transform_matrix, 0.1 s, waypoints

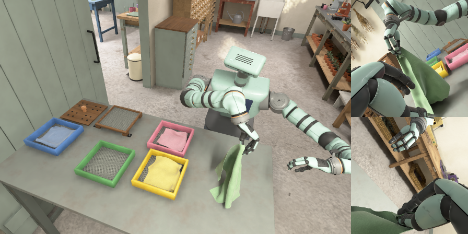R 646 61 286, 34 -8 -94, 22 97 0, 0, tips 11 33 105, 19 39 105, 4 40 106. L 582 274 203, -3 -56 -83, -28 80 -53, 34, tips 12 -16 105, 18 -63 105, 4 -63 106. Base. Camera 1224 -42 858, -74 -22 -63, -32 95 4
right matrix: -0.915 0.222 0.336 0.646 0.209 0.975 -0.077 0.061 -0.344 0.000 -0.939 0.286; gripper: 0.000; thumb: 0.011 0.033 0.105; index: 0.019 0.039 0.105; middle: 0.004 0.040 0.106
left matrix: -0.959 -0.281 -0.035 0.582 -0.215 0.801 -0.558 0.274 0.185 -0.528 -0.829 0.203; gripper: 0.034; thumb: 0.012 -0.016 0.105; index: 0.018 -0.063 0.105; middle: 0.004 -0.063 0.106
base: 0.000 0.000 0.000

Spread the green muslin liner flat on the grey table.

right matrix: -0.912 0.227 0.343 0.615 0.211 0.974 -0.082 0.061 -0.352 -0.003 -0.936 0.317; thumb: 0.014 0.049 0.099; index: 0.017 0.032 0.101; middle: 0.004 0.033 0.103
left matrix: -0.966 -0.247 -0.076 0.568 -0.154 0.786 -0.599 0.274 0.208 -0.567 -0.797 0.207
base: 0.000 0.001 0.000
